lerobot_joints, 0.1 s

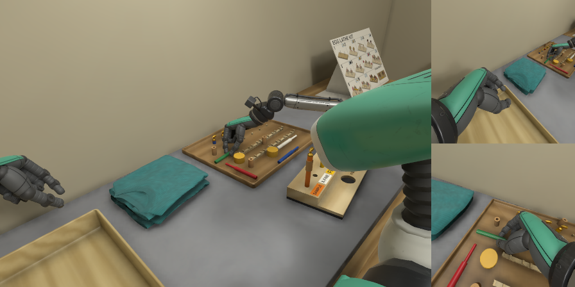R joints 115 54 -87 88 93 -50 40, 697 -169 21, -3 48 -88, 100 6 0, 0, tips 16 36 125, 17 57 126, 6 43 66, -10 40 59, -21 40 53. L joints 125 63 -71 64 121 -88 2, 615 343 191, -19 -54 -82, -94 35 -1, 11, tips 15 -28 125, 15 -65 125, 6 -44 74, -10 -40 66, -22 -39 60. Torso joints 73. Base. Camera 121 386 489, 66 -57 -48, -68 -73 -7
{"right_j1.pos": 115.2, "right_j2.pos": 54.2, "right_j3.pos": -86.7, "right_j4.pos": 88.3, "right_j5.pos": 92.9, "right_j6.pos": -50.1, "right_j7.pos": 39.9, "right_grip.pos": 0, "right_thumb_x.pos": 16.5, "right_thumb_y.pos": 35.7, "right_thumb_z.pos": 124.6, "right_index_x.pos": 16.9, "right_index_y.pos": 56.5, "right_index_z.pos": 125.7, "right_middle_x.pos": 6.5, "right_middle_y.pos": 43.4, "right_middle_z.pos": 66.4, "right_ring_x.pos": -9.6, "right_ring_y.pos": 40.2, "right_ring_z.pos": 58.5, "right_little_x.pos": -21.1, "right_little_y.pos": 39.9, "right_little_z.pos": 53.4, "left_j1.pos": 124.7, "left_j2.pos": 62.5, "left_j3.pos": -70.7, "left_j4.pos": 64.1, "left_j5.pos": 121.0, "left_j6.pos": -87.9, "left_j7.pos": 2.0, "left_grip.pos": 12, "left_thumb_x.pos": 15.4, "left_thumb_y.pos": -28.2, "left_thumb_z.pos": 124.7, "left_index_x.pos": 15.1, "left_index_y.pos": -65.0, "left_index_z.pos": 125.1, "left_middle_x.pos": 6.3, "left_middle_y.pos": -43.6, "left_middle_z.pos": 74.2, "left_ring_x.pos": -9.9, "left_ring_y.pos": -40.2, "left_ring_z.pos": 65.8, "left_little_x.pos": -21.6, "left_little_y.pos": -39.1, "left_little_z.pos": 59.7, "t1.pos": 73.0, "forward.pos": 0.0, "left.pos": 0.0, "turn_left.pos": 0.0}

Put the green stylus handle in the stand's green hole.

{"right_j1.pos": 115.7, "right_j2.pos": 53.8, "right_j3.pos": -86.3, "right_j4.pos": 87.7, "right_j5.pos": 93.5, "right_j6.pos": -51.3, "right_j7.pos": 39.1, "right_grip.pos": 0, "right_thumb_x.pos": 16.3, "right_thumb_y.pos": 47.0, "right_thumb_z.pos": 121.1, "right_index_x.pos": 18.0, "right_index_y.pos": 47.6, "right_index_z.pos": 122.7, "right_middle_x.pos": 6.5, "right_middle_y.pos": 43.4, "right_middle_z.pos": 63.5, "right_ring_x.pos": -9.6, "right_ring_y.pos": 41.1, "right_ring_z.pos": 57.2, "right_little_x.pos": -21.1, "right_little_y.pos": 40.9, "right_little_z.pos": 51.4, "left_j1.pos": 124.7, "left_j2.pos": 62.5, "left_j3.pos": -70.7, "left_j4.pos": 64.0, "left_j5.pos": 121.0, "left_j6.pos": -87.9, "left_j7.pos": 2.0, "left_grip.pos": 11, "left_thumb_x.pos": 15.5, "left_thumb_y.pos": -28.0, "left_thumb_z.pos": 124.9, "left_index_x.pos": 15.4, "left_index_y.pos": -65.2, "left_index_z.pos": 125.8, "left_middle_x.pos": 6.2, "left_middle_y.pos": -43.5, "left_middle_z.pos": 74.2, "left_ring_x.pos": -10.0, "left_ring_y.pos": -40.2, "left_ring_z.pos": 65.9, "left_little_x.pos": -21.4, "left_little_y.pos": -39.1, "left_little_z.pos": 59.8, "t1.pos": 72.9, "forward.pos": 0.0, "left.pos": -0.2, "turn_left.pos": 0.0}
